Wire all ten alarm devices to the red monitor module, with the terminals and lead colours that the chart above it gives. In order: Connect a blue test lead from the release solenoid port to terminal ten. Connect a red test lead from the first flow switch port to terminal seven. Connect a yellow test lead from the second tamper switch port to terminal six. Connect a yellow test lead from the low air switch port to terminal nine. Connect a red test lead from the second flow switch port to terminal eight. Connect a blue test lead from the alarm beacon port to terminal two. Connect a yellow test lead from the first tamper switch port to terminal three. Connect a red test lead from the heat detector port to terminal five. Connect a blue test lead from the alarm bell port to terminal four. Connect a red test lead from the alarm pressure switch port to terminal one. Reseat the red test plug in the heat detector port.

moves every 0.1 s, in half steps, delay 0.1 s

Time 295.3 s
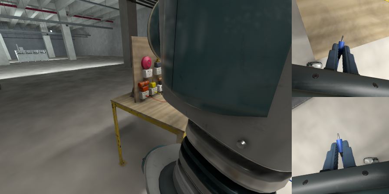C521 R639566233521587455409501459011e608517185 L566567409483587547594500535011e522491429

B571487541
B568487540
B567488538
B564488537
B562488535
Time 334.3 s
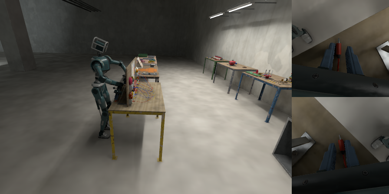C523 R399702718471587460419500558020e368621691 L405703897464587533568500574024e386613927

R500522500 L500522500
R500516500 L502516501500500500500
R500512500 L500512500
hold
hold
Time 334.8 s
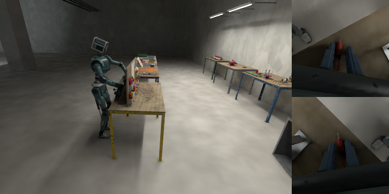C523 R399707718471587460419500558020e368623692 L405708897464587534568500574024e387615926

R500500500
R500500500500500500480 L500500500500500500476
hold
hold
hold
hold
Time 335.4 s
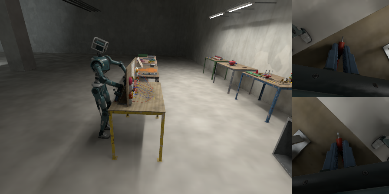C523 R399707718471587460419500558011e368623692 L405708897464587534568500574011e387615926

hold
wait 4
L503500499
hold
hold
hold
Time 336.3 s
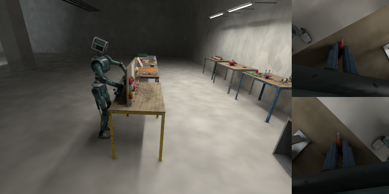C523 R399707718471587460419500558011e368623692 L405708897464587534568500574011e387615925

R500494500500498500500 L500492500500504500500
R501486503500494500500 L503484499500512500500
R503476503500488500500 L503470497500522500500
R502466505500482500500 L504458495500530500500
R499454504500478500500 L503450497500536500500
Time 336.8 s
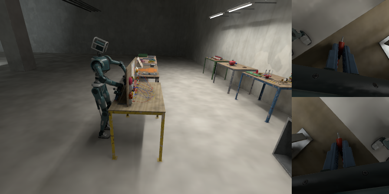C523 R399702719475587458414500552011e368621691 L406702896469587538577500563011e387612927

R493448502500474500500 L497450503500538500500
R488446498500472500500 L489450511502538501500
R481446493500472500500 L484452515502538501500
R478448492500472500500 L481452516499538502500
R474448490499472502500 L480452518499538502500
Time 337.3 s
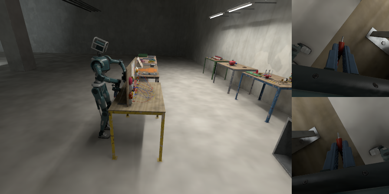C523 R395689718487587453404501529011e362614686 L403689899484587547594500533011e382606932

R473448488499472502500 L482452519500538500500
R473448488500472500500 L480454518502538501500
R476452491500474500500 L481454516502538501500
R479460492500480500500 L482458515500534500500
R487472495500486500500 L488468510500526500500
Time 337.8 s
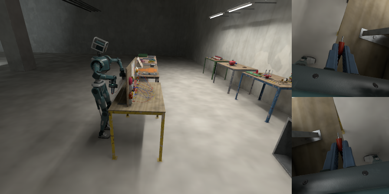C523 R389676715498587451400501506011e352606681 L398677903501587550600500500011e371600940

R491482497500490500500 L491480507500516500500
L496490505500508500500
hold
hold
hold
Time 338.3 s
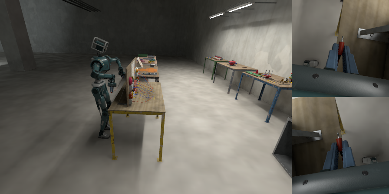C523 R388674715500587451400501501011e350604680 L397674904504587549600500492011e367599941

hold
hold
hold
B498499503
B495498508
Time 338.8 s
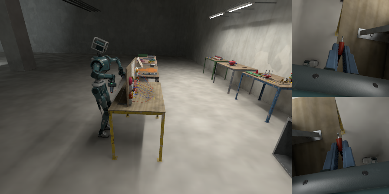C523 R388674715500587451400501501011e350604680 L397674904504587549600500492011e366599941

B491496514
B487495520
B483493525
B479492530
B476490535
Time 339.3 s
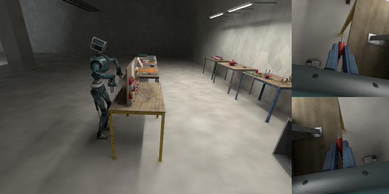C523 R388674717504587451400501493011e353604680 L382674907500587550600500500011e349599941

B473488541
B470487545
B467486550
B464484555
R500498500 B462482559
